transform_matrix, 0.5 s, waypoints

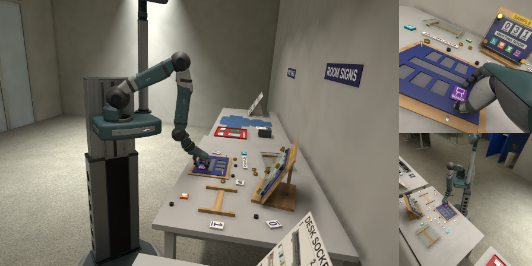R 213 402 28, -24 24 -94, 76 65 -3, 27, tips 15 17 125, 16 75 126, 6 45 65. Base. Camera 1313 -355 606, -80 53 -28, 54 84 5
matrix: -0.602 0.762 -0.237 0.213 0.724 0.647 0.240 0.402 0.336 -0.028 -0.941 0.028; gripper: 0.027; thumb: 0.015 0.017 0.125; index: 0.016 0.075 0.126; middle: 0.006 0.045 0.065
base: 0.000 0.000 0.000

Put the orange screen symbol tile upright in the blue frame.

matrix: -0.601 0.763 -0.240 0.212 0.725 0.646 0.239 0.403 0.337 -0.030 -0.941 0.046; thumb: 0.015 0.018 0.125; index: 0.016 0.076 0.126; middle: 0.006 0.044 0.071
